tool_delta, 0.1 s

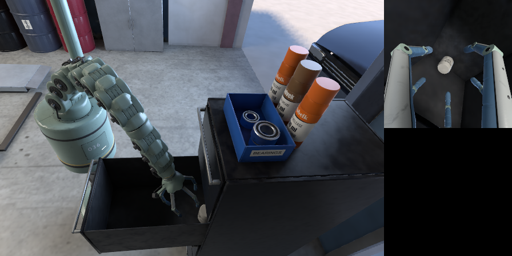R 39 933 432, 35 93 -8, 20 0 98, 131, tips 0 -72 191, 69 -22 191, 42 58 192, -42 58 191, -68 -22 192. Camera 1163, 6 72 69, 100 -8 0

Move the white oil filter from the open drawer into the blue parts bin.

R509500522500500500500t500500500i500500500m500500500r500500500l501500500
